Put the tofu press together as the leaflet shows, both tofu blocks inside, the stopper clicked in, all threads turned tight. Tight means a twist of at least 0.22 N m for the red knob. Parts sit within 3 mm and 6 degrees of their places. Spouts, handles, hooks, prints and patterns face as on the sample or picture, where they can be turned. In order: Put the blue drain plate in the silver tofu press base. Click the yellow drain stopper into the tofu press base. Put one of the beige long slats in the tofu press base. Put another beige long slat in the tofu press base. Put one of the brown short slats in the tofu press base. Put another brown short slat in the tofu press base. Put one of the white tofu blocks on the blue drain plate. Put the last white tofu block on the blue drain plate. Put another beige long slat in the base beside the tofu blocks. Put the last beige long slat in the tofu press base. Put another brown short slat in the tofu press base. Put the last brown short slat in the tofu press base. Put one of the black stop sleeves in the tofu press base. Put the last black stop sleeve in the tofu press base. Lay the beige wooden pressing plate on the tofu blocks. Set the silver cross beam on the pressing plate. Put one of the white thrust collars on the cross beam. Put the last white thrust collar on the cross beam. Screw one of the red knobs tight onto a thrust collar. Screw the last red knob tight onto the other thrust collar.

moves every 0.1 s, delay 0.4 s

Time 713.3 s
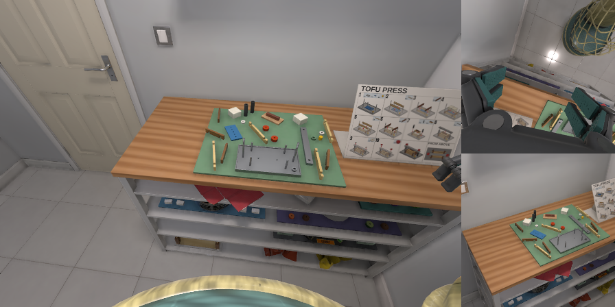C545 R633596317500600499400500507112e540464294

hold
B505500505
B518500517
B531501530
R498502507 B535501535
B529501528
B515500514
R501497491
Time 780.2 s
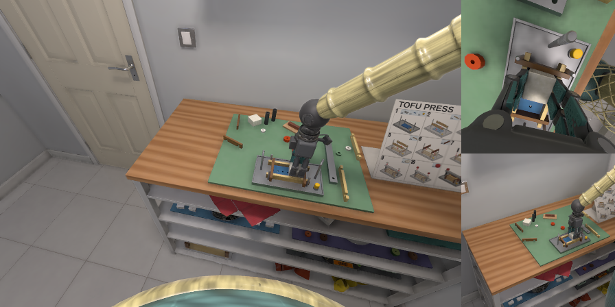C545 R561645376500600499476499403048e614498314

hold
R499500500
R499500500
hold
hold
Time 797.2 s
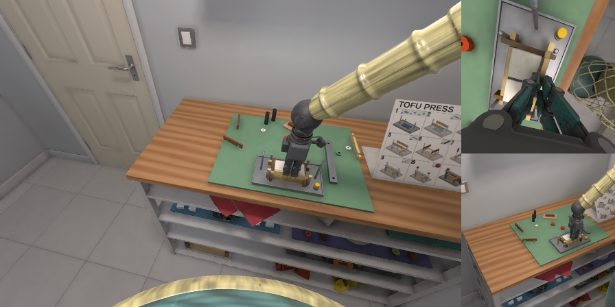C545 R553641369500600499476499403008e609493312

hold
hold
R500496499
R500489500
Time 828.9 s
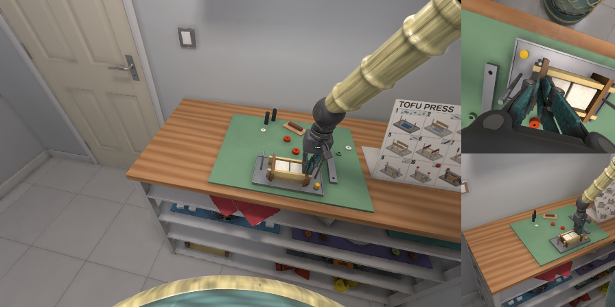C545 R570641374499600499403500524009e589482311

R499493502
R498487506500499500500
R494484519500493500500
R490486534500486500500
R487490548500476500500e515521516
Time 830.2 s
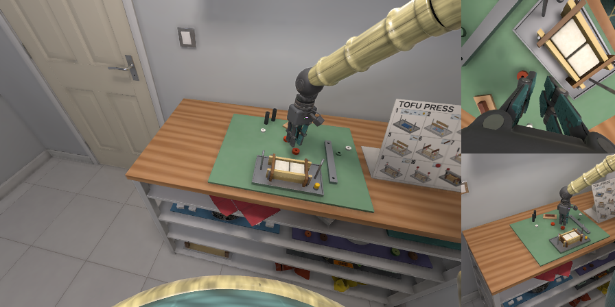C545 R562633405500600499407499463019e598496321

R487498544501462500500
R486497547501462500500
R486498549501464500500e484540526
R486499548501468500500
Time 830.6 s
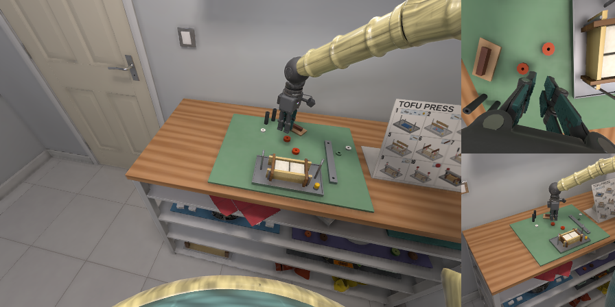C545 R557632424500600499442499419019e600511331

R487500544501473500500
R488501536501481500500
R490503529501488500500
R494504519501493500500
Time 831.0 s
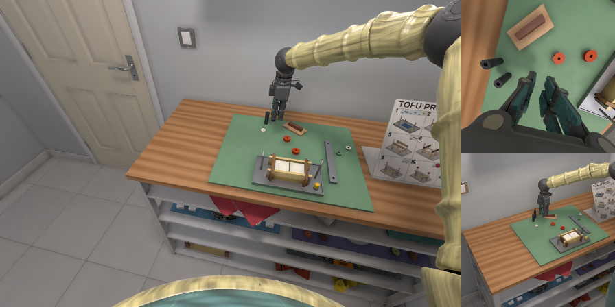C545 R552631444500600499494499400019e595526342

R496505510
R498502503501499500500
R499501500
hold
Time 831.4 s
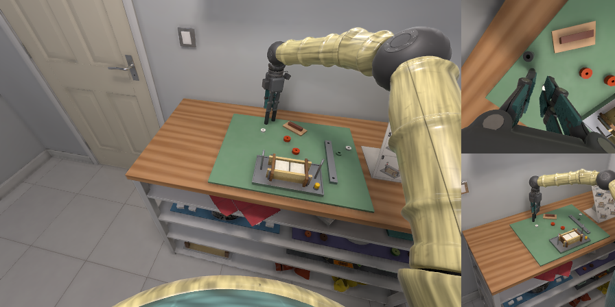C545 R548631461500600499525499403019e584541351

hold
R500500500500500500516
hold
hold
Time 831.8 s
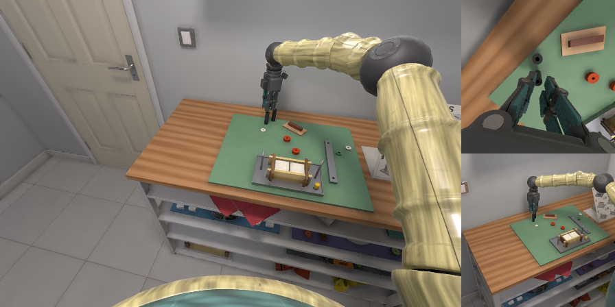C545 R547633463500600499528500404019e581543353

hold
R499503500
R499509500
R500515500
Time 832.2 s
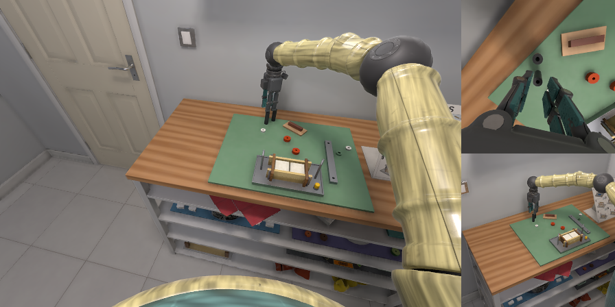C545 R547633464500600500528500404036e581544353

R500518500
R500516500
R500511500
R500506500
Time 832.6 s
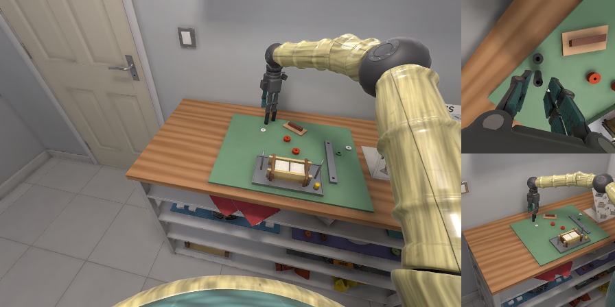C545 R547635464500600499528500404035e581544353

hold
hold
hold
hold
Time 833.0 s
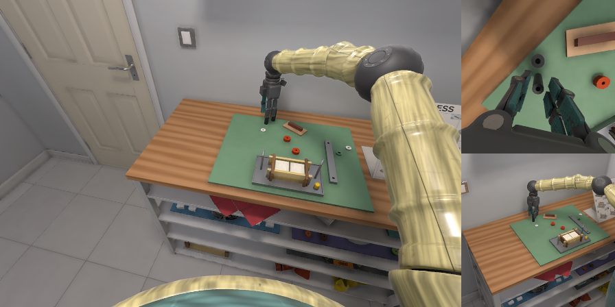C545 R547641464500600499528499404035e581548354

R499500499500500500465
hold
R500500500
hold
hold
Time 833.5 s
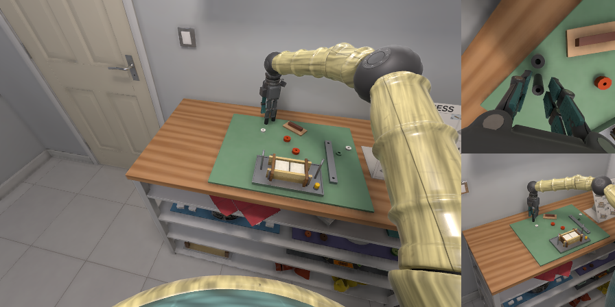C545 R547642464500600500528500404035e581548354

hold
R499498500
R499493499
R499487497e505493497
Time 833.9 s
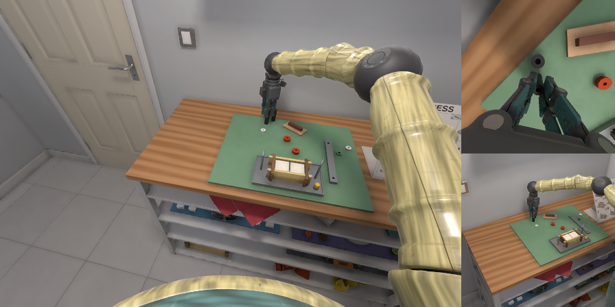C545 R547642464500600499528500404016e581548354

R498481487e512481492
R496478475e518469487
R492476461e525460481
R490477451e527458477
R490479447e525458475
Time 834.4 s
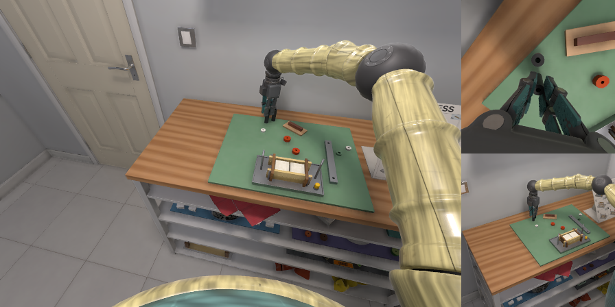C545 R547639463500600500528500404016e582546353

R490481446e522461474
R490481446e520465475
R489481446e518467474
R489481446e515468474
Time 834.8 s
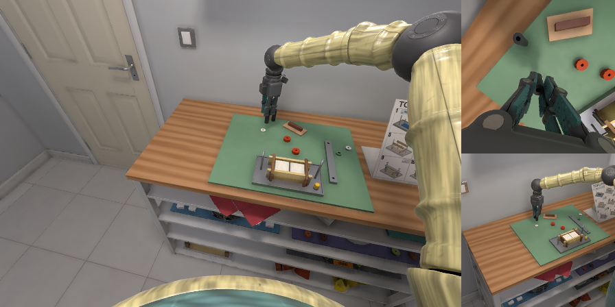C545 R544630448500600501528501404016e591530345

R489482445e513470474
R489482446e512472474
R490483448e511474474
R491485453e509478477
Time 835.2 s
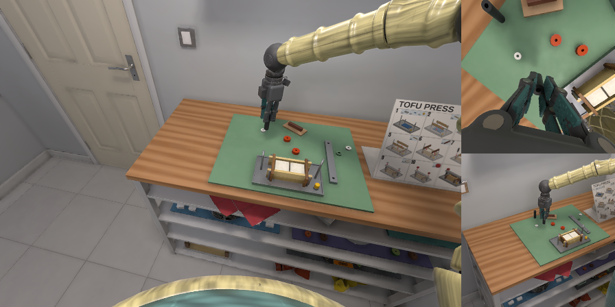C545 R539622425500600501528501404016e600514333

R491488459e507482480
R493492467e505487485
R495496474e504490489
R496500483e502495494
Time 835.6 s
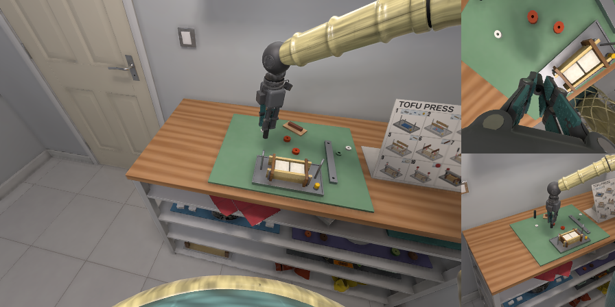C545 R534614402500600501528501404016e605501321

R497502491
R499502496
hold
hold
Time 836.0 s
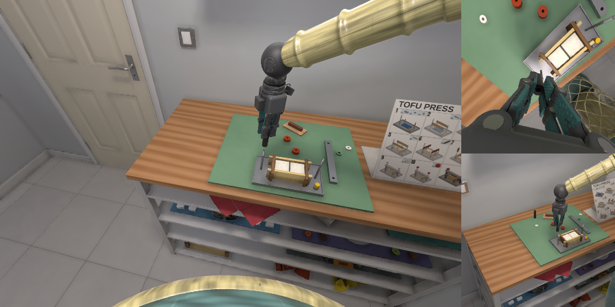C545 R531610387500600500528500404015e607494314

hold
hold
R499505501
R499510501
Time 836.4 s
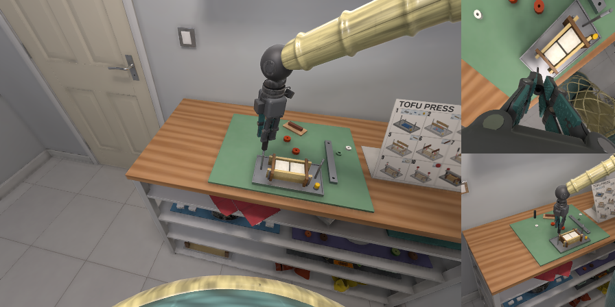C545 R530611384500600499528500404015e608493313

R499512500
R500512500
R500512500
R500512500
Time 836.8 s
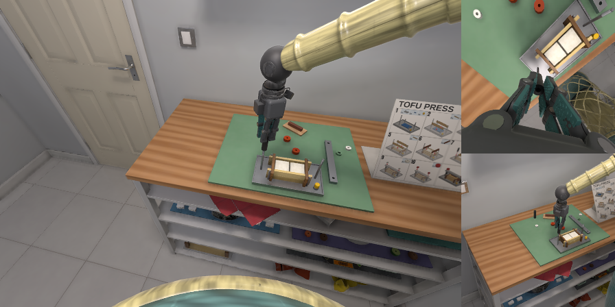C545 R530612384500600499528500404015e607494314

R500509500
R500506500
hold
R500504500
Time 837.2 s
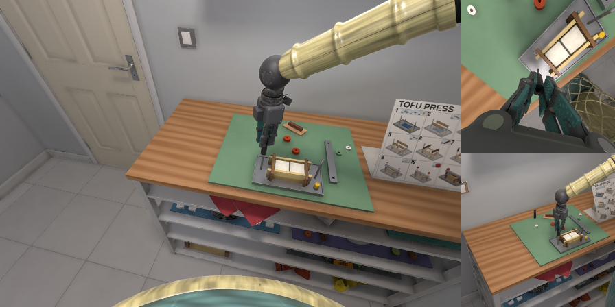C545 R530618384500600499528500404015e606495316

hold
hold
R500502500
R499500500
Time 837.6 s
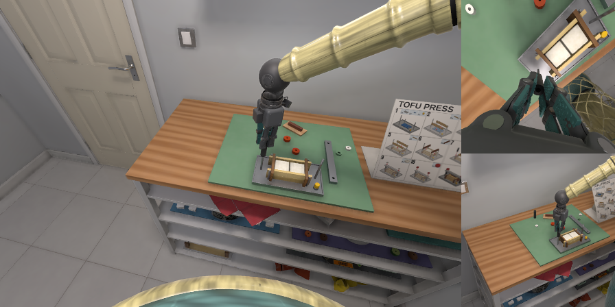C544 R530619384500600500528500404015e606496317

R499498500
R499497500
hold
hold
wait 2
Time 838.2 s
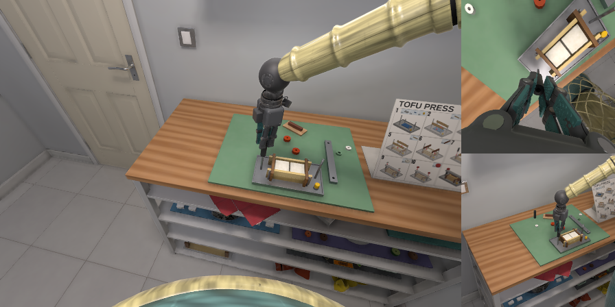C545 R530619384500600499528499404015e605496317

hold
R500502500
R500504500
R500504500
R500504500
hold
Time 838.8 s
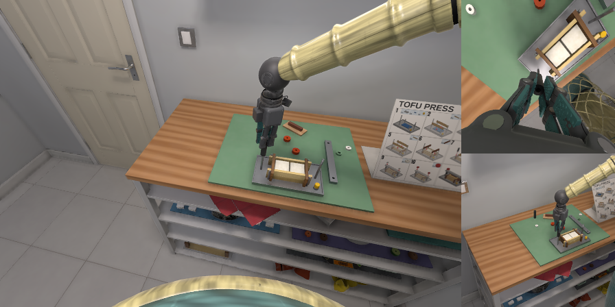C545 R530618384500600499528499404015e605496317

hold
R499502500
R499500500e502502500
R499498500e503501500
R500497500
hold
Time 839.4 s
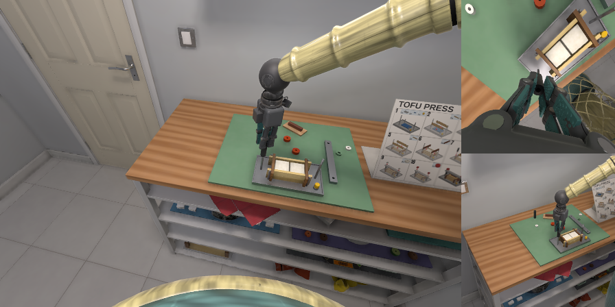C545 R530619384500600499528500404015e605496317

hold
hold
hold
hold
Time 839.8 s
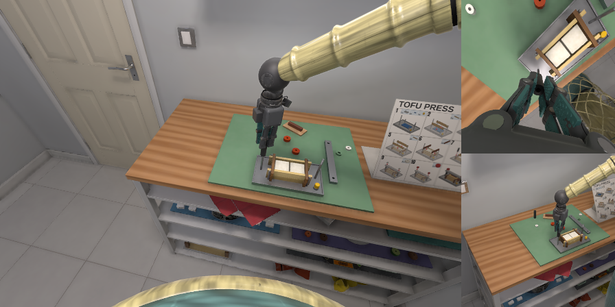C545 R530619384500600499528499404015e606496317

hold
R500501501
R500502501
R500503501
R500504500501500500500
R500504500
hold
R500504501
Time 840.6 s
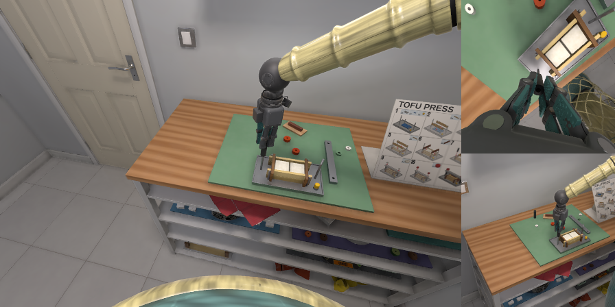C545 R530619384500600499528499404015e606497318

hold
hold
R500502500
R500500500
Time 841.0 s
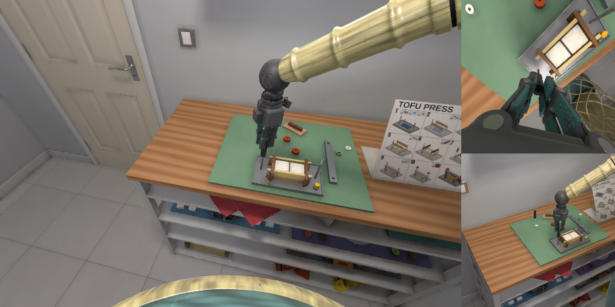C544 R530619384500600500528500404015e606497318

R499498500
R499497500
hold
hold
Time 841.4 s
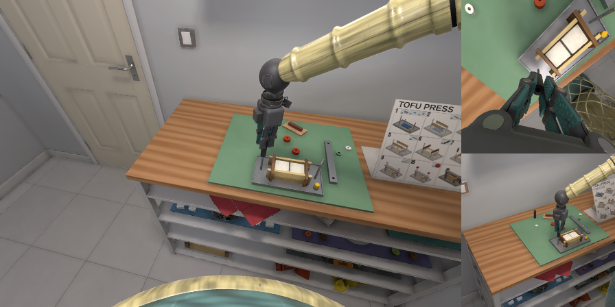C545 R530619384500600499528500404015e606497317

hold
hold
hold
R500500500
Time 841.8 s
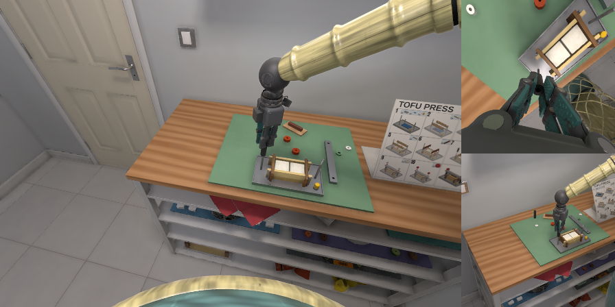C545 R530619384500600500528500404015e606496317

R500501500
R500502500
R500503500
R500504500
R500504500
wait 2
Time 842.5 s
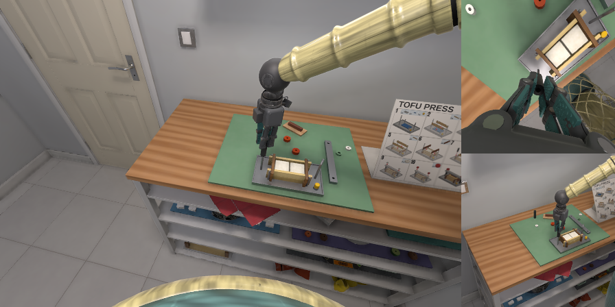C545 R530619384500600500528500404015e606496317

R500502500
R500500500
R499498500
R499497500
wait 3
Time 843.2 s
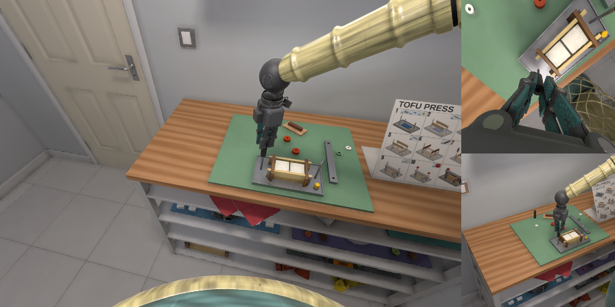C545 R530619384499600500528500404015e606496317

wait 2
R500502500
R500504500
R499504500
R499504500
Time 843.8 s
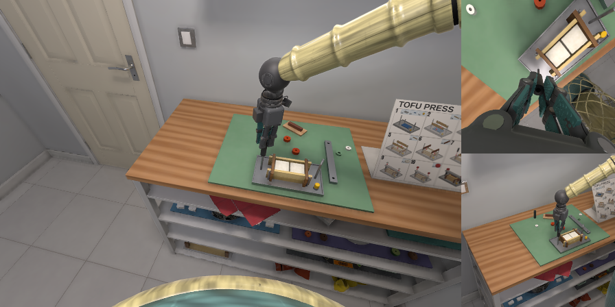C545 R530619384500600500528500404015e606496317

hold
hold
R500502500
R500500500
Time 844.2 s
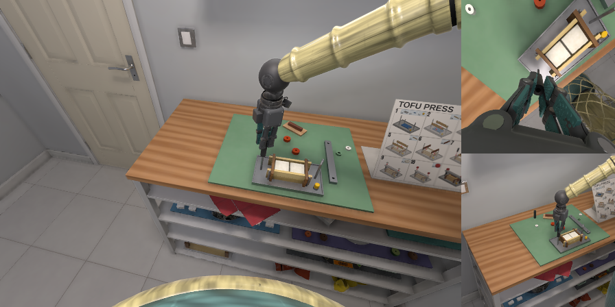C545 R530619384500600500528500404015e605496317

R499498500
R499497500
hold
hold
hold
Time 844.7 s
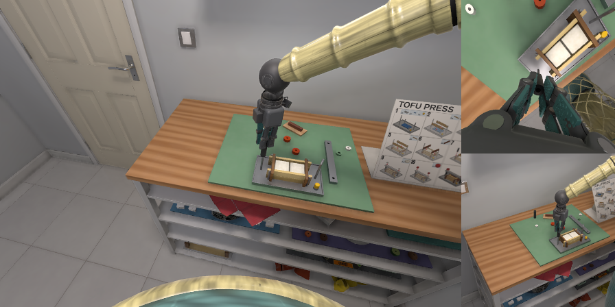C545 R530619384500600500528500404015e606496317

hold
hold
R500500500
hold
R501502500
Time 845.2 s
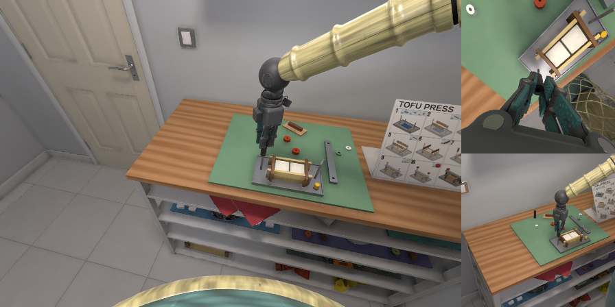C545 R530619384500600500528500404015e605496317

R501504500
R500504501
R500504501
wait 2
R500502500e501502500
R500500500e502502500
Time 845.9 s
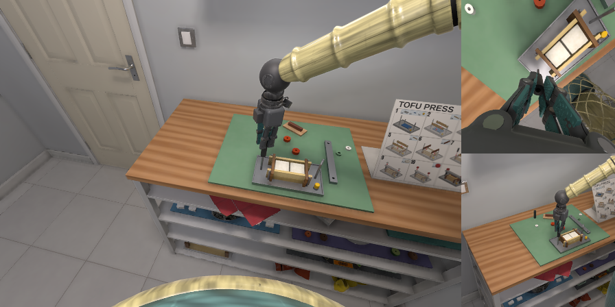C545 R530619384499600499528500404015e606496317

R500498500
R500497500
hold
hold
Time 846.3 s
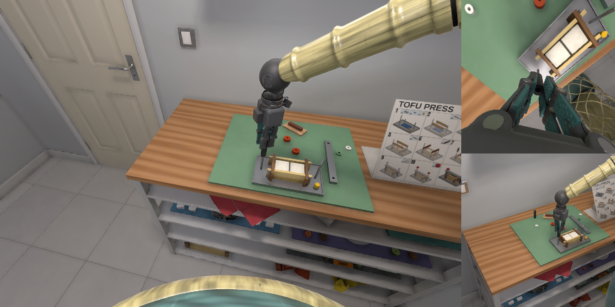C545 R530619384500600500528500404015e606496317

hold
hold
hold
R499500500
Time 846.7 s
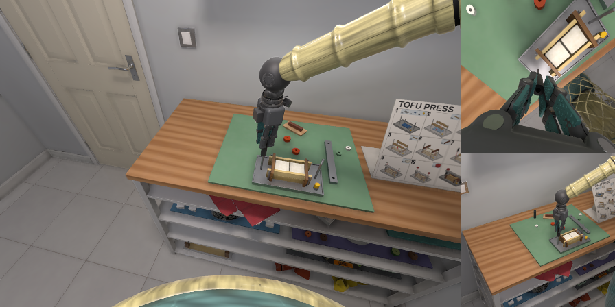C545 R530618384499600500528500404015e607496317

R499501501
R499502501
R499503501
R500503500
R500504500
hold
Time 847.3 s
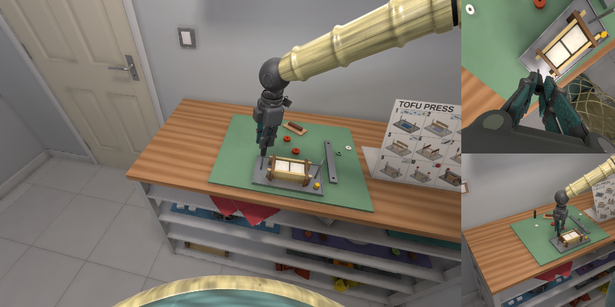C545 R530619384500600499528499404015e606496317

hold
R500502500
R500500500
R500498500
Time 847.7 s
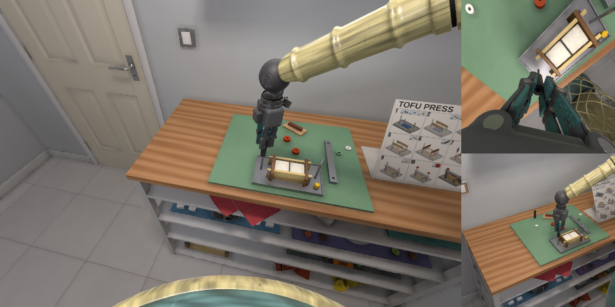C544 R530619385500600500528500404015e606497318

R500497500
hold
hold
hold
hold
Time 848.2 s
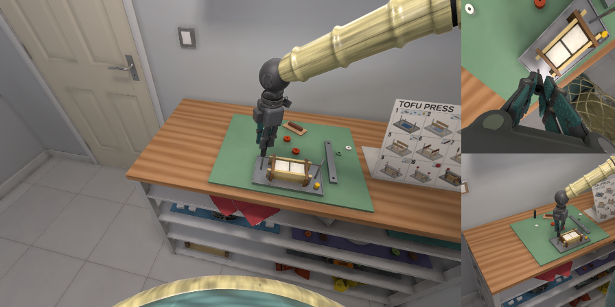C545 R530619384500600499528500404015e606496317

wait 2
R499501499
R499502499
R500503500
R500503500
R500503500
hold
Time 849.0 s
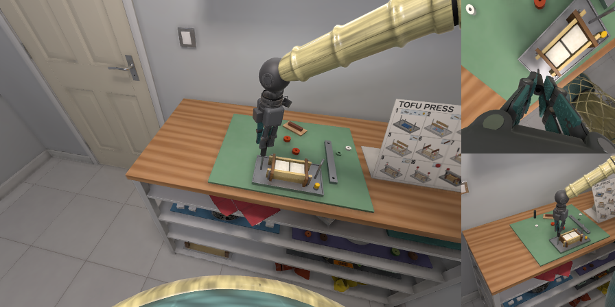C545 R530619384500600500528500404015e606496317

hold
hold
R499506500
R499513500
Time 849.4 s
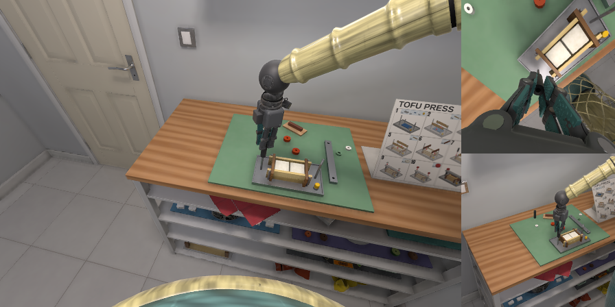C545 R530620384500600500528500404015e606496317

R499521500
R500526500e496511511
R500527500e497512512
R500525500e496511511
R500519500
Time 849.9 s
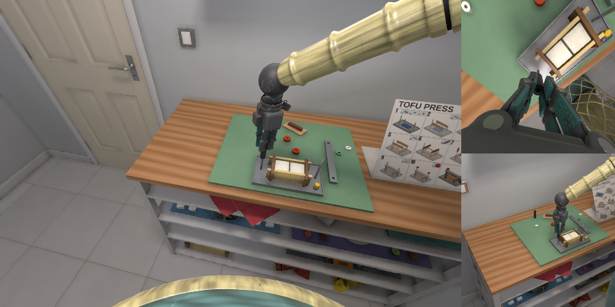C545 R530623384500600500528500404015e605497319

R500513500
R499508500
R499505500
R500502500
